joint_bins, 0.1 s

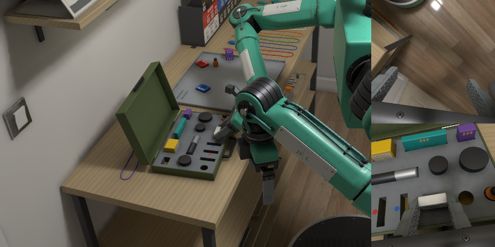R joints 75 24 -111 122 -158 95 116, 506 -64 50, 70 -10 -71, -14 -99 0, 43. L joints 112 96 -83 125 105 -115 49, 342 491 343, -1 0 -100, -30 96 0, 110. Torso joints 661. Base. Camera 295 1333 1118, 19 -79 -59, -98 -16 -10

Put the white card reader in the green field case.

128 128 128 128 128 128 128 134 128 128 128 128 128 128 128 255 128 128 128 128
